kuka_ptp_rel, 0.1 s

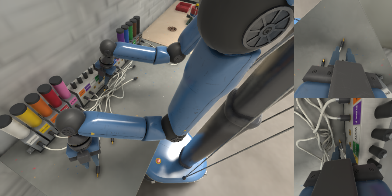R joints -33 23 78 -2 -85 -66, 553 78 929, 26 12 -96, 95 14 27, 21. L joints 34 -3 114 -17 -113 96, 310 442 941, -18 20 -96, 70 72 2, 24. Torso joints 775. Base. Camera 99 460 1507, 25 -55 -80, -88 -47 5

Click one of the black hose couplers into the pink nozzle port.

R: PTP_REL {A1 -0.47, A2 0.21, A3 -2.79, A4 -0.91, A5 2.84, A6 0.39}
L: PTP_REL {A1 -0.06, A2 -0.07, A3 0.13, A4 -0.03, A5 -0.05, A6 0.04}
